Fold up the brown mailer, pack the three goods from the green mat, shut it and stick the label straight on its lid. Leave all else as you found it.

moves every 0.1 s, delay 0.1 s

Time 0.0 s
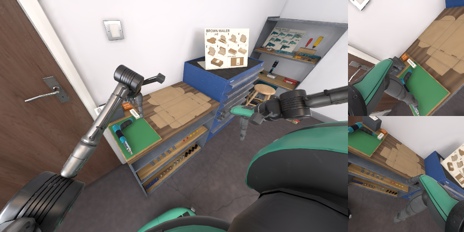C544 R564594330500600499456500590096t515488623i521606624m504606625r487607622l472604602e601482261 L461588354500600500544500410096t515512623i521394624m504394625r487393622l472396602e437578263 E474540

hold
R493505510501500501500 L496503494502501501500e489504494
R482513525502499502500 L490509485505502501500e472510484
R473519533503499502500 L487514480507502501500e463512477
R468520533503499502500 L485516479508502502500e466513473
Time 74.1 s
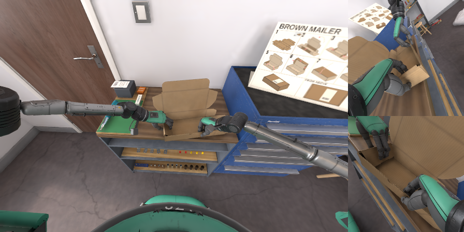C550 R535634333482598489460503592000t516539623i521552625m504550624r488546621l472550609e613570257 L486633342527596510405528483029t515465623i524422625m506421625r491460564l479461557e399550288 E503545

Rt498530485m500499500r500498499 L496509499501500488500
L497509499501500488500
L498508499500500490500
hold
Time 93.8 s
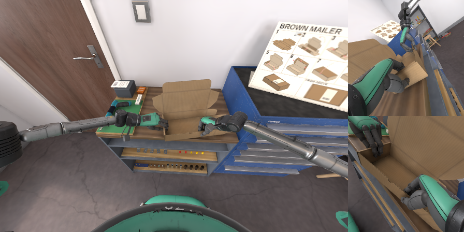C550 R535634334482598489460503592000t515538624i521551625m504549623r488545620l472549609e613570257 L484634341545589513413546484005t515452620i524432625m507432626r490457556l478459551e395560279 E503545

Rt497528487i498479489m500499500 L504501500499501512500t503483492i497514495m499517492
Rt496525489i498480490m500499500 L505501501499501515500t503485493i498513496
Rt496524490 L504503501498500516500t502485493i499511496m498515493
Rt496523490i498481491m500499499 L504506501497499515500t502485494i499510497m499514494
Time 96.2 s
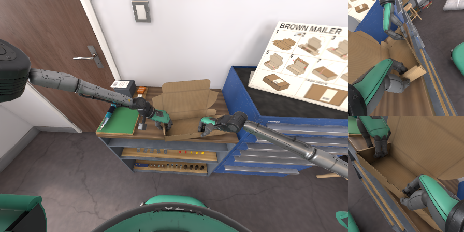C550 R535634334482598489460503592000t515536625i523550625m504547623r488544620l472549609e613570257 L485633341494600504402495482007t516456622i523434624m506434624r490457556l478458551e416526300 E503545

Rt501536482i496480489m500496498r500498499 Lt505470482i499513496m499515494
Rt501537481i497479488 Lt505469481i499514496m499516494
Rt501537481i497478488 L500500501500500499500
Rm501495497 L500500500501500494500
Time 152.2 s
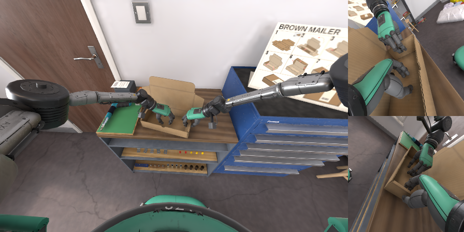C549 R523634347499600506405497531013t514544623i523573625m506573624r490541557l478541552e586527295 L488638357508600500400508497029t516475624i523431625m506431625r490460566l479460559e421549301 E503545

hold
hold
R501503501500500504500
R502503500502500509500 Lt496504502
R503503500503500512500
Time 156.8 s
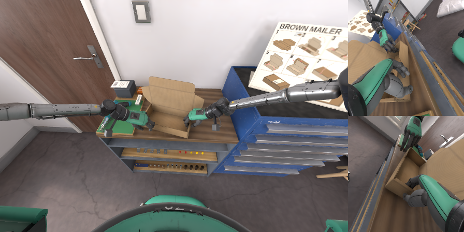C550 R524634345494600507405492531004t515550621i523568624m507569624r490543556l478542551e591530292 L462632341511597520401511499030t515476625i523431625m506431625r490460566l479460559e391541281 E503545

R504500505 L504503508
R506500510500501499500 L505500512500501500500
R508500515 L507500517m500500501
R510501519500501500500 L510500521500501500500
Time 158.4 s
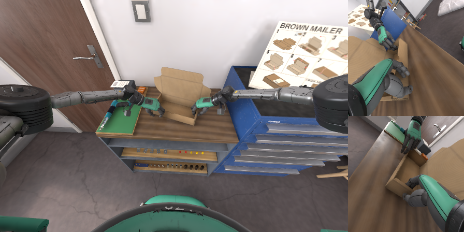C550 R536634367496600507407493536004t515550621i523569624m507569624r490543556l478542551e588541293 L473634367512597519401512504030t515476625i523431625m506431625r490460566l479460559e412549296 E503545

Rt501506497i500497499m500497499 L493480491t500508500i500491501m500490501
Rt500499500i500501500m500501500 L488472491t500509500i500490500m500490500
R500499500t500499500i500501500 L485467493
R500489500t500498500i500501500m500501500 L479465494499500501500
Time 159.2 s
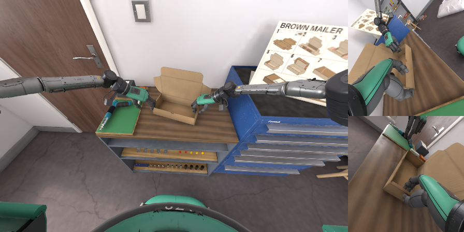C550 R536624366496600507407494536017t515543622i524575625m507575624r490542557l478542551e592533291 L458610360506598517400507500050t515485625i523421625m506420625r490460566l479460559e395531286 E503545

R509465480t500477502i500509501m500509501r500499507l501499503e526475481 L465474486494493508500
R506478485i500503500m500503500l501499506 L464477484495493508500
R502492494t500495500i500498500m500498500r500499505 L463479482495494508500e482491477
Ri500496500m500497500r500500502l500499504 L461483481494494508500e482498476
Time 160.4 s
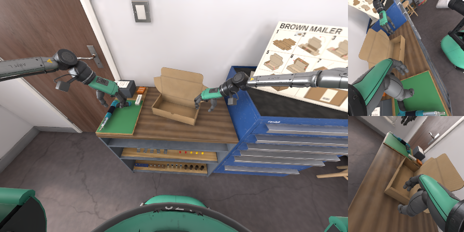C550 R539613360496600507407493537050t515515624i524579626m507580625r490540566l478539559e599526286 L430594347486599503402486483050t515485625i523421625m506420625r490460566l479460559e383525270 E503545

R500499498 L499499500
hold
R500499499
hold
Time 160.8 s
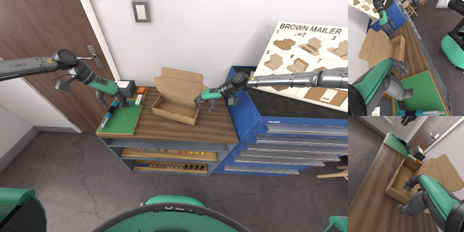C550 R539613360496600508407493537050t515515624i524579626m507580625r490540566l478539559e599526286 L430594348486599503402486483050t515485625i523421625m506420625r490460566l479460559e383525270 E503545

hold
R499500500
R496499501501500502500
R489496502502500505500
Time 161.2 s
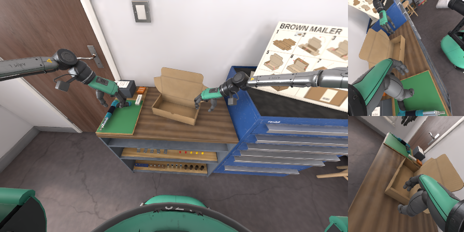C550 R538612360495600508407492536050t515515624i524579626m507580625r490540566l478539559e599526286 L430594348486599503402486483050t515485625i523421625m506420625r490460566l479460559e383525270 E503545

R481492504504501508500
R473487507507502511500
R469483510508503513500
R467477512509504516500e502513499
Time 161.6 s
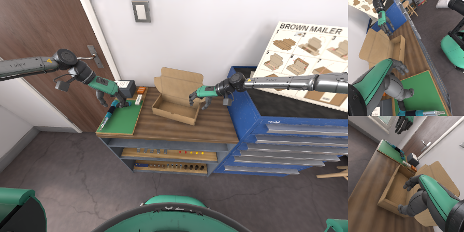C550 R527607363480597517411475538050t515515624i524579626m507580625r490540566l478539559e600530286 L430594348486599503402486483050t515485625i523421625m506420625r490460566l479460559e383525270 E503545

R467471514511506517500
R470466517512510518500
R478462520511513519500
R488460522510516518500
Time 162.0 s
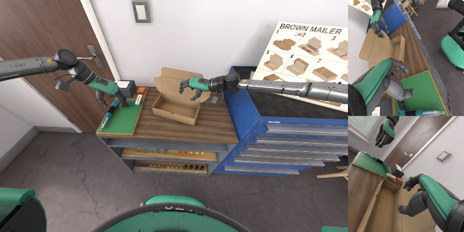C550 R513593371460585535426447542050t515515624i524579626m507580625r490540566l478539559e602538284 L430594348486599503402486483050t515485625i523421625m506420625r490460566l479460559e383525270 E503545

R498459523508518517500
R510461523506520515500
R522465521504522512500e508524488
R532471518500523510500e509527485
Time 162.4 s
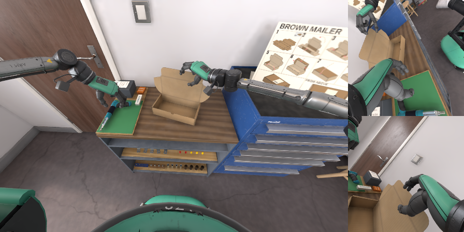C550 R516575382456571555454430555050t515515624i524579626m507580625r490540566l478539559e605547280 L430594348486599503402486483050t515485625i523421625m506420625r490460566l479460559e383525270 E503545

R541480513496522507500e508526483
R546484508494521505500e508523482
R548490502491518503500e508520482
R548497495489515501500e508518481
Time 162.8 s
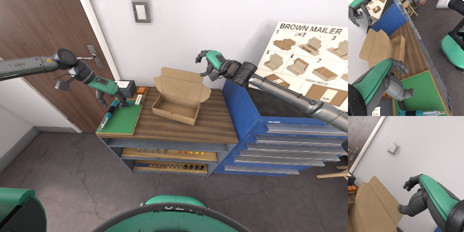C550 R536569385468574559479434572050t515515624i524579626m507580625r490540566l478539559e609557273 L430594348486599503402486483050t515485625i523421625m506420625r490460566l479460559e383525270 E503545

R546499489488512500500e508515481
R543501484487509499500e508513481
R538502481487506498500e507511482 L500500499
R534502478488503497500e506509483
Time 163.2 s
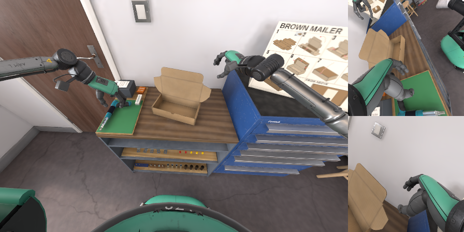C550 R555570379477585547489449585050t515515624i524579626m507580625r490540566l478539559e612562264 L430594347486599503402486483050t515485625i523421625m506420625r490460566l479460559e383525270 E503545

R529502477489501497500e506507484
R524501477490499498500e506505486
R519499479492498498500e505504488
R515499481493498498500e503503490
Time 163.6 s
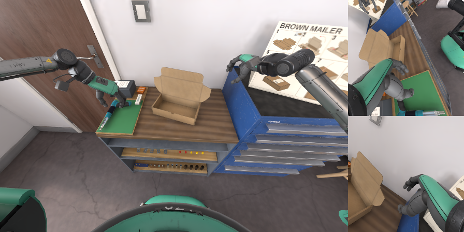C550 R566571368479592534487463592050t515515624i524579626m507580625r490540566l478539559e615565258 L430594347486599503402486483050t515485625i523421625m506420625r490460566l479460559e383525270 E503545

R512500484494498498500e502502492
R509500488496498498500e502501494
R505500493497498499500e501501497
hold
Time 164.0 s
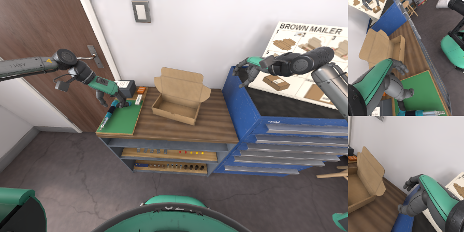C550 R570571363481594528483469593050t515515624i524579626m507580625r490540566l478539559e616566255 L430594347486599503402486483050t515485625i523421625m506420625r490460566l479460559e383525270 E503545

R500499500
hold
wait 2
L502499500
L505499500500500497500
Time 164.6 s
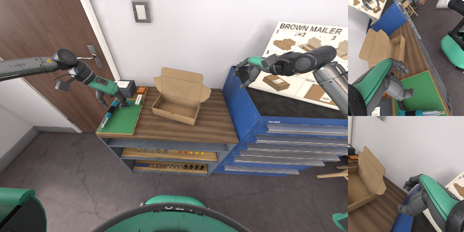C550 R570571363481594527483469594050t515515624i524579626m507580625r490540566l478539559e616566255 L430594347486599503402486483050t515485625i523421625m506420625r490460566l479460559e383525270 E503545

L509499500501500494500
L513498500501500491500
L517496500502499489500
L519494501502498486500
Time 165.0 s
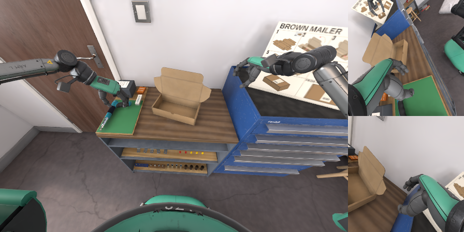C550 R570571363481594527483469594050t515515624i524579626m507580625r490540566l478539559e616566255 L436593348498600505402499483050t515485625i523421625m506420625r490460566l479460559e382527269 E503545

L521491502503497484500
L522489504504496482500
L522486506504494480500
L520483508504492478500
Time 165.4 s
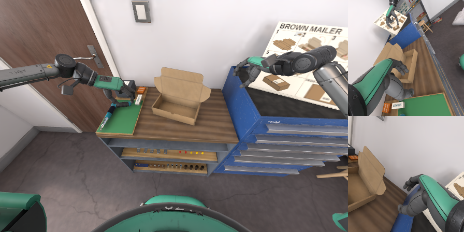C550 R570571363481594527483469594050t515515624i524579626m507580625r490540566l478539559e616566255 L446588350523597511406525477050t515485625i523421625m506420625r490460566l479460559e381530267 E503545

L516480510504490478500
L511478513504488478500
L505477516504485478500
L498477518503482478500
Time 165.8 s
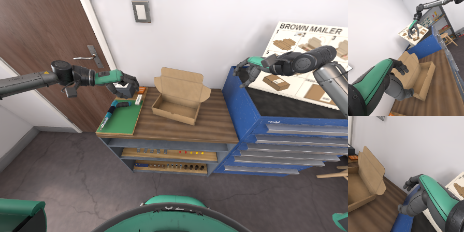C550 R570571363481594527483469594050t515515624i524579626m507580625r490540566l478539559e616566255 L452578356550584523424555464050t515485625i523421625m506420625r490460566l479460559e379534263 E503545

L490479520502479479500
L482482521500477481500
L475486520497476483500
L468492518495475485500
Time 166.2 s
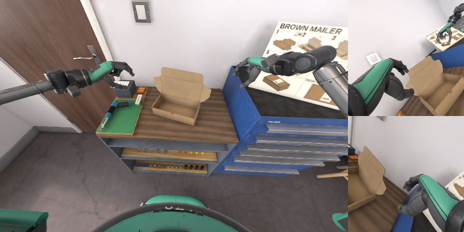C550 R570571363481594527483469594050t515515624i524579626m507580625r490540566l478539559e616566255 L445570365561568542458572444050t515485625i523421625m506420625r490460566l479460559e377538258 E503545

L463499515492475487500
L460506511489475489500
L459512507486476491500
L461518501483478493500
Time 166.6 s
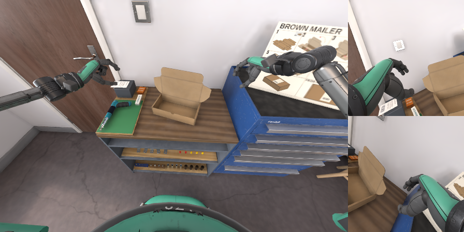C550 R570571363481594527483469594050t515515624i524579626m507580625r490540566l478539559e616566255 L428572371554566553494565424050t515485625i523421625m506420625r490460566l479460559e375538251 E503545

L464522496481481496500
L470526490479485500500
L477528486477491507500
L488527483476500514500e501501500
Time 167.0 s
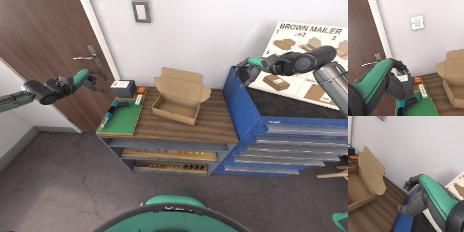C550 R570571363481594527483469594050t515515624i524579626m507580625r490540566l478539559e616566255 L415584367543581541513539409050t515485625i523421625m506420625r490460566l479460559e374537246 E503545

L498521482478510520500e502504506
Re499501501 L504514483482518523500e503510510
L505505485486523523500e504512512
L504504484487526522500e505513515
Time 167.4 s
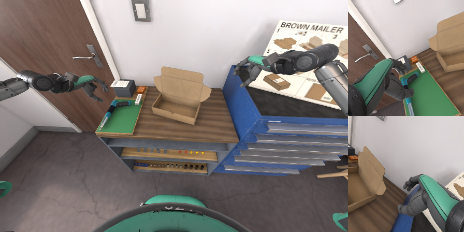C550 R570571363481594527483469594050t515515624i524579626m507580625r490540566l478539559e616566255 L414591358520598510484513402050t515485625i523421625m506420625r490460566l479460559e374540249 E503545

L503497485490528520500e506513516
L501494486492529517500e506512514
L500493485492529515500e506511513
L499493485493528513500e506511513
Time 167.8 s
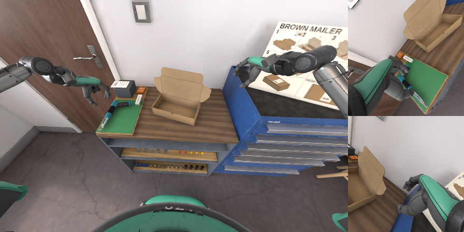C550 R570571363481594527483469594050t515515624i524579626m507580625r490540566l478539559e616566255 L414590351494600494445491417050t515485625i523421625m506420625r490460566l479460559e377545256 E503545

L499492485494526510500e506511512
L499492485494525507500e506510510
L498491486494524505500e506509509
L497491488495521504500e506508509
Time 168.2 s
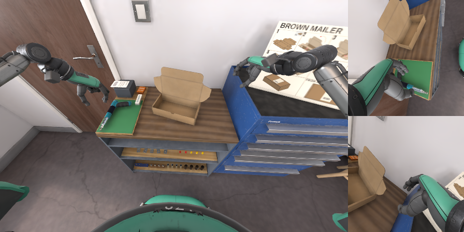C550 R570571363481594527483469594050t515515624i524579626m507580625r490540566l478539559e616566255 L413586345479597491420477445050t515485625i523421625m506420625r490460566l479460559e379549260 E503545

L498493489496519503500e505508507
L498494491497516502500e504506506
L498495492497513501500e504505506
L499496494498510501500e503504504
